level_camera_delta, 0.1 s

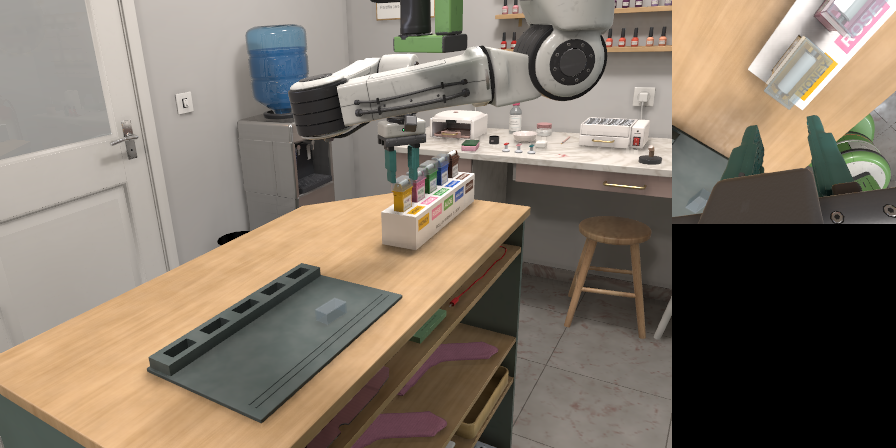R 128 347 1223, 0 100 0, 96 0 29, 41. Base. Camera 531, -2 35 94, 100 6 0

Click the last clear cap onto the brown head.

R474517453500517500500 B500500500
